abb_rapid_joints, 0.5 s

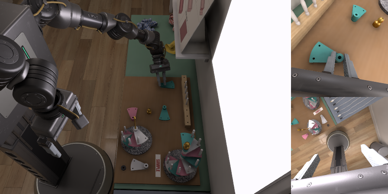R joints 155 14 -125 127 -40 41 -158, 369 -118 575, 0 0 -100, 0 -100 0, 110. L joints 41 45 -88 23 -28 55 25, 485 527 32, 34 -58 -74, -86 -51 0, 21. Torso joints 921. Base. Camera 651 -323 1140, -17 54 -82, 96 29 -1
T_ROB_R: MoveAbsJ [154.5,14.1,-124.8,127.0,-39.6,41.3,-157.7], vmax, fine, tool0;
T_ROB_R: g_MoveTo 110.0;
T_ROB_L: MoveAbsJ [41.3,45.1,-88.0,23.1,-27.7,55.1,24.7], vmax, fine, tool0;
T_ROB_L: g_MoveTo 20.7;
Set_torso [920.9];
Set_base [0.0,0.0,0.0];

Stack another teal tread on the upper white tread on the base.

T_ROB_R: MoveAbsJ [154.6,14.1,-124.7,127.1,-39.6,41.3,-157.6], vmax, fine, tool0;
T_ROB_L: MoveAbsJ [41.4,48.8,-84.1,30.1,-31.4,50.6,22.6], vmax, fine, tool0;
T_ROB_L: g_MoveTo 0.3;
Set_base [-0.2,0.0,0.0];
